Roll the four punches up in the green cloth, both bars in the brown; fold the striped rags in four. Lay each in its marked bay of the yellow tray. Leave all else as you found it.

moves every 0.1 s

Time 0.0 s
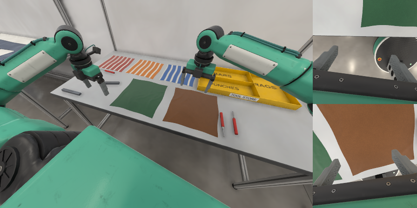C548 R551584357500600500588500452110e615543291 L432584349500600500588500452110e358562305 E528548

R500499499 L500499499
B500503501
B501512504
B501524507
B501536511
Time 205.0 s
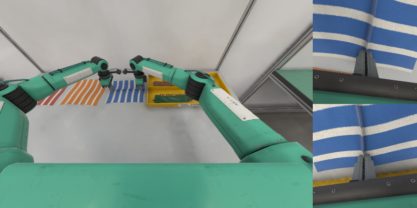C552 R477638394500600500497500600003e548574335 L423638391500600500503500400002e374570312 E500552

hold
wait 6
R501495498 L501495498
R502489496 L501489497
R502483495 L501482496
R501479494 L501478495
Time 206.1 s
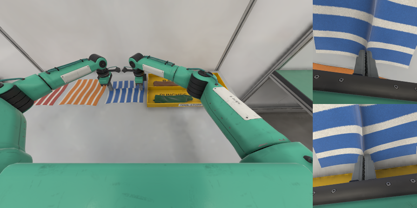C552 R477634393500600500497500600003e551572335 L423634390500600500503500400002e373568311 E500552

R501479492e504489502 L501478493
R501480491e505488502 L501480492
R501480490 L501480491
R502480488 L501479489e496489498
R502478484500501500500 L501478484
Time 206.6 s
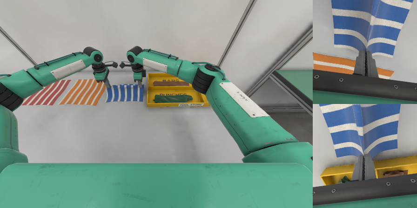C552 R477621388500600500498500600003e555566337 L423622385500600501503501400002e370563308 E500552

R501477479 L501477480
R501477477 L501477478499501500500
R501478476 L501478476
R502480475 L501480475
R502482474 L501481474
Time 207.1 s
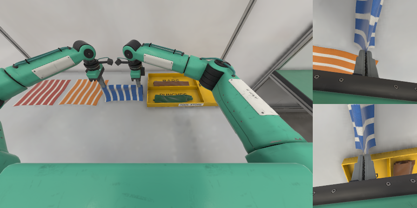C552 R477610375500600500498500600003e562563338 L423610373500600500502500400002e364559302 E500552

R502484473e507492501 L501483474
R502487474 L502487474
R501490475 L502490474
R501492474 L501492475
R502494474 L501494474500501500500
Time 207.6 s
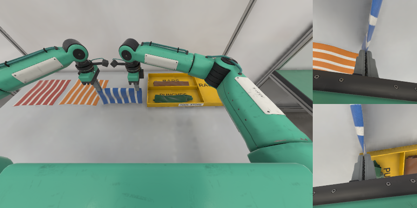C552 R477604361500600500498500600003e566560338 L423605359500600500502500400002e358557294 E500552

R502496474 L501495473
R501497473500501500500 L501496473e492495487
R501497472 L501497473
R502498472 L501498473
R502498473 L501498473
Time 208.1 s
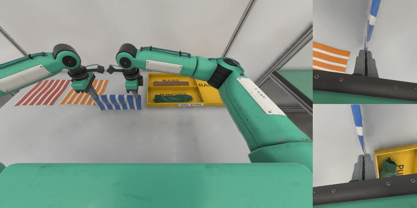C552 R478603347500600501499499600003e569561339 L424604345500600501501501400002e353556285 E500552

R501497473 L501497473
R501497473 L501498473
R502498474e500499500 L501498474
R502498476e499499500 L502497476
R501498481e498501500 L502497481
